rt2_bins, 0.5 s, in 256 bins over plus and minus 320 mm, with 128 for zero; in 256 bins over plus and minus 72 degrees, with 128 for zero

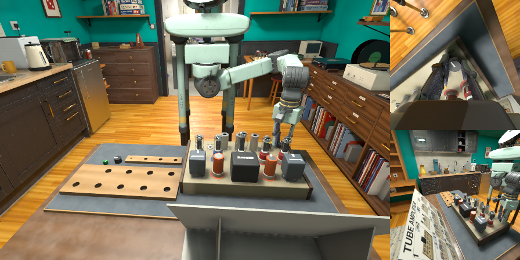R 527 281 93, 0 0 -100, 64 77 0, 26. Base. Camera 1203 -13 514, -88 -4 -48, -4 100 -2

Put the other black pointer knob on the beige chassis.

0 128 128 128 128 128 128 173 128 128 128
